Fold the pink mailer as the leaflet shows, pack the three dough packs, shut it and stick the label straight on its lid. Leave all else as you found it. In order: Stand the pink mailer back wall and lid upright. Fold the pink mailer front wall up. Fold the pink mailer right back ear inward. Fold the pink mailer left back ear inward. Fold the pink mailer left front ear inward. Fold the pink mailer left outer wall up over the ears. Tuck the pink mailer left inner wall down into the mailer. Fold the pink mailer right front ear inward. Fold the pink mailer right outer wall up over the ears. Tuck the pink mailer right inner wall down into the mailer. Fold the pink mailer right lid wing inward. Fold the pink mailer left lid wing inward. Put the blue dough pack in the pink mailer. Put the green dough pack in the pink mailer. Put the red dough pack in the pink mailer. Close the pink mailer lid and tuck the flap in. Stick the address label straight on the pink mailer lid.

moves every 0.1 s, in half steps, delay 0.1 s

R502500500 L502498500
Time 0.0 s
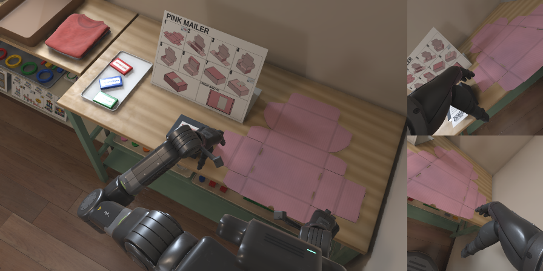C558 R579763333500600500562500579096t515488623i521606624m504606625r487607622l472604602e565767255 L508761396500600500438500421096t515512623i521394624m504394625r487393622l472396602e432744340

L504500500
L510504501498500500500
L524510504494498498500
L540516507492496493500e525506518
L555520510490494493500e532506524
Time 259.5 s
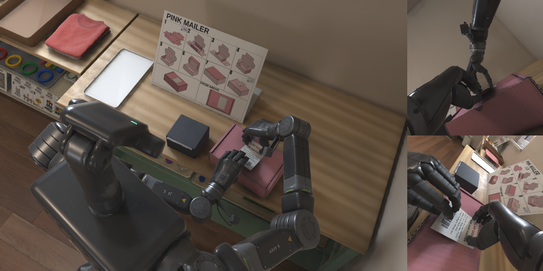C558 R546774411500600501425500566042t515518624i521575625m504574625r488576622l473578609e559727322 L535771394549551571471586458017t514469624i521438625m504436624r488438621l473439609e431764381

hold
Ll499497500
Lt501506501
Rt500501501m500504502
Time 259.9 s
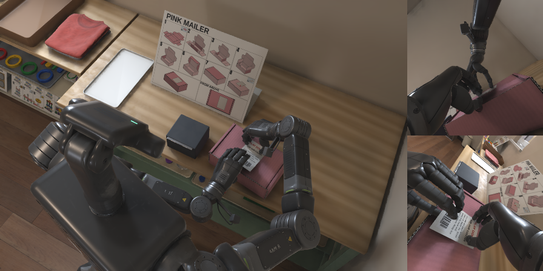C558 R546774411500600501425499566042t515518624i521575625m504575625r488576622l473578609e559727322 L535771394549551571471586458027t515475623i521433625m504433625r488432622l473431609e431764381

Ri500499500 L493498489t501505501
L485494481t501504501
L480490472t500503501
Rt499501500 L476488468t500502501
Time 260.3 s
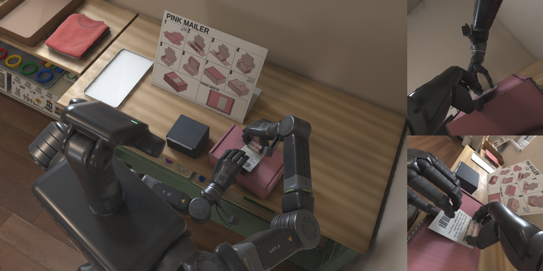C558 R546774411500600500425500566041t516518625i521575625m505575625r488576622l473578609e559727322 L534770392549551571471586458030t516478624i521433625m504433625r488432622l472430609e430765381

Rm499503501 L465486491t499496500
Ri500501500 L440480528t499495500e443496534
L423474560498502502500e419484560
L422472578494508504500e408472575
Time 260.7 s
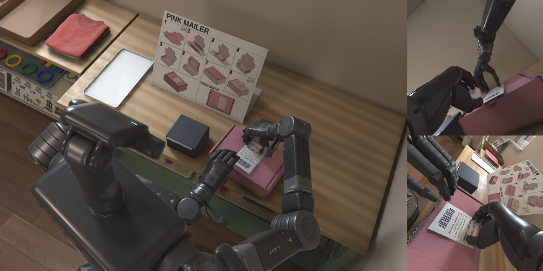C558 R546774411500600501425499566041t515519625i521575625m504576625r488576622l473578609e559727322 L524767393549551570470586458027t515475624i521433625m504433625r488432622l472430609e424765382

R498512494 L431474587489514507500t500499500e404458583
R495512488t499500499 L437476594487520511500e401442591
R489512481498500500500 L443474594487522513500e403424593
R486512477 L443474594487522515500e405408589
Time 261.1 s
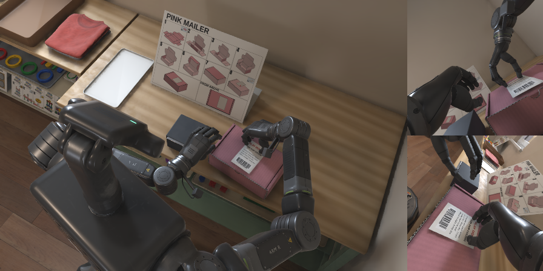C558 R546774411500600501425500566042t513519624i521575625m503576625r488576622l473578609e559727321 L510762410553560560460580455026t515474624i521433625m504433625r488432622l472430609e404757398

R486512475496500500500t501500500m501502501 L443472594487522515500e406392581
R488510475t502500500 L443474594485522513500e407380569
R490510477m501501501 L454478573487518509500
Ri500499500 L477488536494508506500
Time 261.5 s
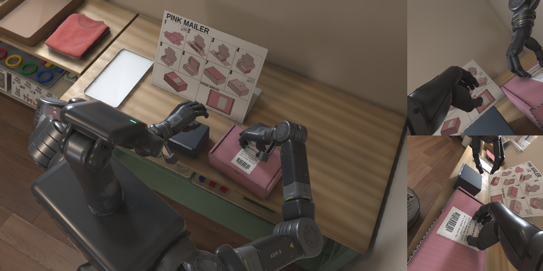C558 R543774407500600501425500566042t515519624i521575625m503576625r488576622l473578609e560729317 L498757429555570545446571455026t515474624i521433625m504433625r488432622l472430609e384735415

R499510490t500500501m501501502
Rm501500502
hold
Rt500499500m501500501 L500500498
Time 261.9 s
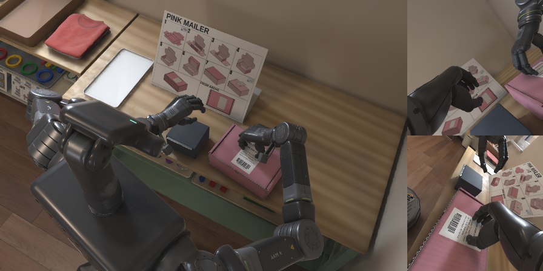C558 R542774407500600501425500566041t515519625i521575625m504576626r488576622l473578609e561730316 L497757432555572543444570455026t515474624i521433625m504433625r488432622l472430609e380729418

hold
Ri500501500m502500501 L500500496
L500500496
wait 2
R493512483e505500490
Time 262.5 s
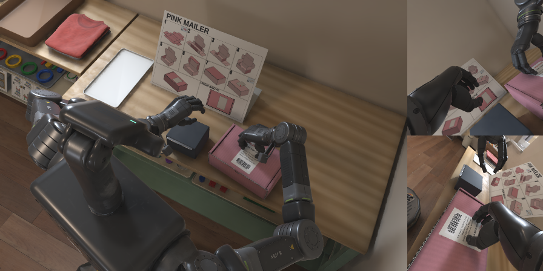C558 R542774407500600501425500566041t515519624i521575625m505575625r488576622l473578609e561730316 L497757431555572543444570455026t515474624i521433625m504433625r488432622l472430609e380729417

R486512473m500501501
R480512468t500499500
R480512468
R478512468m500502501
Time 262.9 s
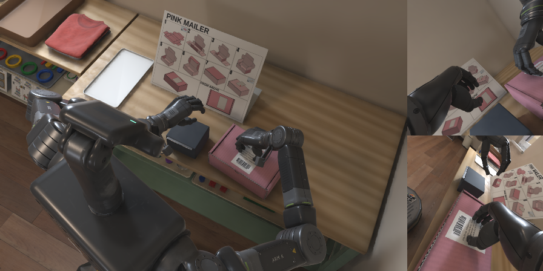C558 R540774403501600501425500566042t514518624i521575625m504574625r488576622l473578609e562730313 L497757431555572543444570455026t515474624i521433625m504433625r488432622l472430609e380729417

R480512468
R480512466498500502500
R480510466t501500500m500503501
R480510466t503500500m500503501
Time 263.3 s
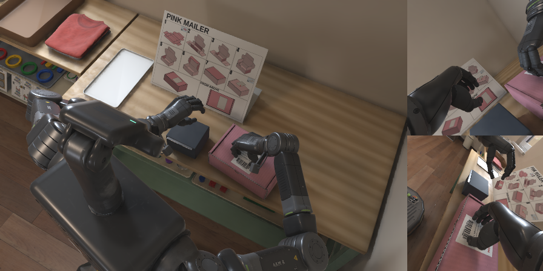C558 R536774398500600501425499567042t513518624i521575625m504575625r488576622l473578609e563732308 L497757431555572543444570455026t515474624i521433625m504433625r488432622l472430609e380729417

R482510471
R490510479t503500500
R495510488t503500500
hold
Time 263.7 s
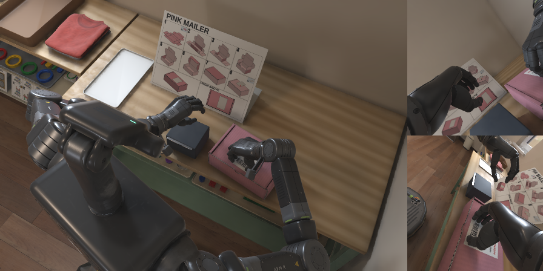C558 R533775394500600501425499567042t514518624i521575625m504576625r488576622l473578609e564733304 L497757431555572543444570455026t515474624i521433625m504433625r488432622l472430609e380729417

hold
R499500492t502493501i500506500m501509501r500506500l500506500 Lt500506500i500494500m500494500r500494500l500494500
R499484492t502486501i500512500m501516501r500512500l500512500 Lt500511500i500488500m500488500r500489500l500490500
R500454496t500481500i500516500m501523500r500515500l500515498 Lt500516500i500484500m500484500r500485500l500484500
R508426497t499485499i500515500r500515500l500512497 Lt500517500i500483500m500483500r500483500l500484499
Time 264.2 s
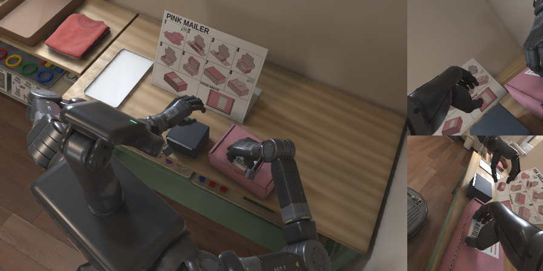C558 R533774393500600500425500566056t517512625i521581625m504584626r488582622l472585610e564733304 L497757431555572543444570455037t515479624i521427625m504427625r488427622l472425609e380729417

R540426481500508500500t498492499i500509500m500506499 Lt500518500i500483500m500483500r500483500l500484497
R577442464500516500500m499499500 Li500488500r500488500
R598452455500520500500 Ll500495498
R602454453500520500500
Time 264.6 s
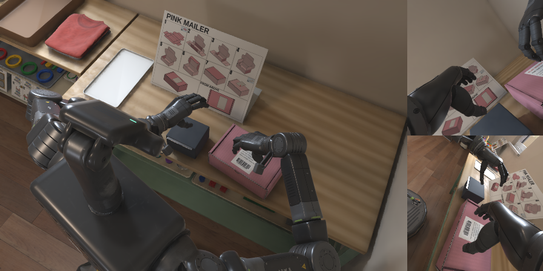C558 R540761390500600500429500570084t515498624i521596625m504598625r488596622l473595607e568727300 L497757432555572543444570455079t515500625i521406625m504406625r488406622l472404607e380729417

R595456457500520500500e526464448
R585458462500518500500
R556472474498512500500
R527486486498506500500
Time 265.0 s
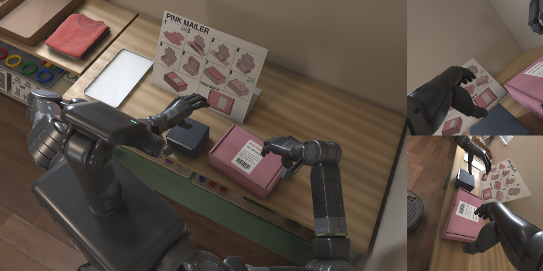C558 R560752382500600501440499580084t515497624i521596625m504596626r488596622l473595607e574720289 L497757431555572543444570455083t515502624i521404625m504405625r488404622l473406607e380729417

hold
hold
hold
hold
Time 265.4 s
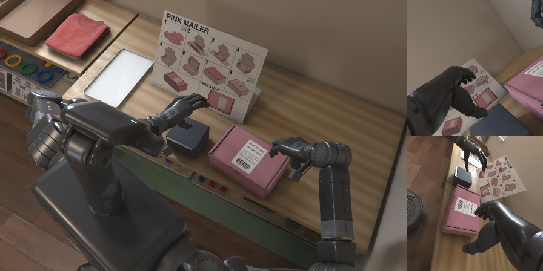C558 R563750380500600500442500581084t515497624i521596625m504596626r488596622l473595607e574719288 L497757431555572543444570455083t515502624i521404625m504405625r488404622l473406607e380729417

hold
R500500498 L500496500
hold
hold
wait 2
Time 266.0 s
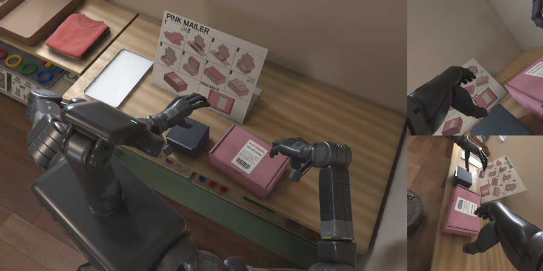C558 R564750380500600500442500581084t515497624i521596625m504596626r488596622l473595607e574719288 L497757431555572543444570455083t515502624i521404625m504405625r488404622l473406607e380729418

R500498498
hold
hold
hold
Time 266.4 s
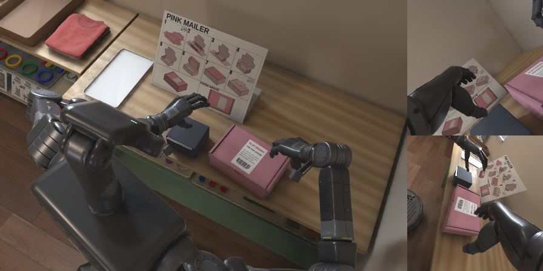C558 R564750380500600500442500581084t515497624i521596625m504596626r488596622l473595607e574719288 L497757431555572543444570455083t515502624i521404625m504405625r488404622l473406607e380729417

hold
hold
hold
hold
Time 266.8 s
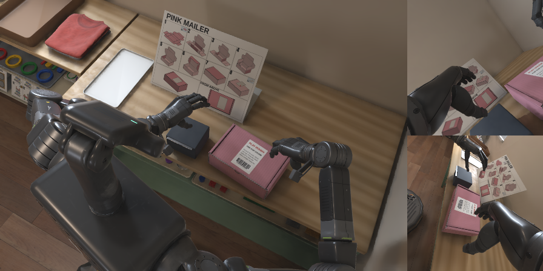C558 R564750380500600500442500581084t515497624i521596625m504596626r488596622l473595607e574719288 L497757431555572543444570455083t515502624i521404625m504405625r488404622l473406607e380729417

done
